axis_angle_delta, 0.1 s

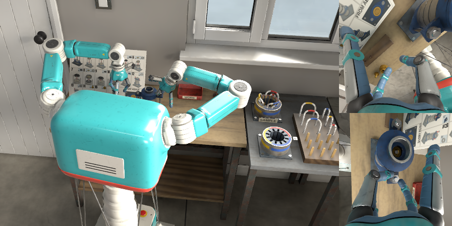R 429 -82 178, 25 45 -86, 88 -48 0, 18, tips 0 -14 122, 84 0 118, 0 17 124, -85 0 118. L 397 118 180, -1 0 -100, 16 -99 0, 28, tips 0 21 123, 94 0 110, 0 -21 123, -96 0 109. Camera -933 -469 1247, 74 18 -65, 25 -97 2

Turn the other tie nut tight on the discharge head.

right position: 0.0 -0.1 -0.2; rotation: -0.78 0.49 -0.39 0.3; gripper: 3.0; thumb: 0.0 -0.9 0.0; index: 0.7 0.0 -0.6; middle: 0.0 0.5 -0.1; ring: -0.7 0.0 -0.5
left position: 0.0 0.0 0.0; gripper: 2.8; thumb: 0.0 0.0 0.0; index: 0.3 0.0 -0.2; middle: 0.0 0.0 0.0; ring: 0.0 0.0 0.0
